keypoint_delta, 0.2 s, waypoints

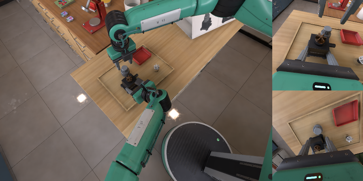R -70 492 350, -1 100 0, 84 0 54, 55. L -32 575 275, -54 58 60, 74 -1 67, 62. Base. Camera 615, -3 92 39, 100 3 0

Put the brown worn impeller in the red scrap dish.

R508496479499499511501499489 L500500500490500492509500509 B500500500
